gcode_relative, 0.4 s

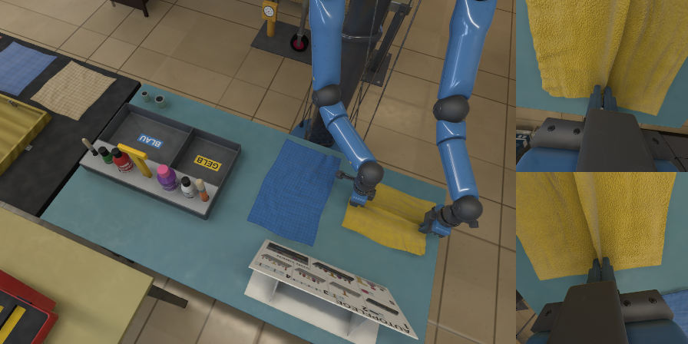R 524 -40 835, 3 7 -100, 92 -39 0, 5. L 624 196 835, -3 -7 -100, -92 39 0, 7. Base. Camera 951 -425 1911, -45 2 -89, 0 100 2

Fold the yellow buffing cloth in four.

T1 G91 G1 X-1.0 Y-1.6 Z13.1 A-0.6 B-1.3 C-1.0 S6.9
T2 G91 G1 X3.2 Y-4.3 Z13.2 A-0.7 B-1.3 C-1.0 S6.0
